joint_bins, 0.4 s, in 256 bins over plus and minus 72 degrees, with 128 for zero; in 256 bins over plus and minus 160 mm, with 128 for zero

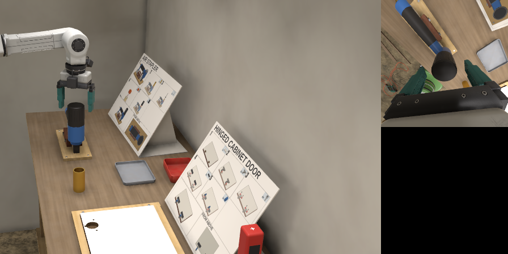R joints -80 65 82 84 -64 -94 124, 753 288 191, 0 0 -100, 81 -58 0, 94. Torso joints 559. Base. Camera 243 -1468 909, 44 81 -39, 89 -45 7

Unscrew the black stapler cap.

128 125 130 126 131 131 129 146 128 128 128 128
